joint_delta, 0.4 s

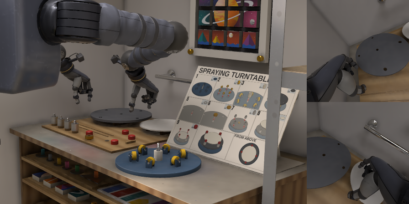R joints 82 21 -104 79 -133 57 -85, 662 -55 95, 4 20 -98, 97 -25 -1, 54, tips 15 0 124, 15 93 125, 6 44 74, -10 40 66, -21 39 60. L joints 41 28 -32 82 37 -69 23, 658 210 99, -2 -14 -99, -100 8 1, 35, tips 15 -12 124, 14 -81 125, 6 -43 74, -10 -41 66, -22 -39 60. Torso joints 709. Base. Camera -927 -987 461, 86 48 -18, 49 -87 1

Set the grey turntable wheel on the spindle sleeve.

R464413505301539421413499t500500500i500500500m500500499r500500500l500500500 L629401488189520611371501t500500500i500500500m500500500r500500500l501500499
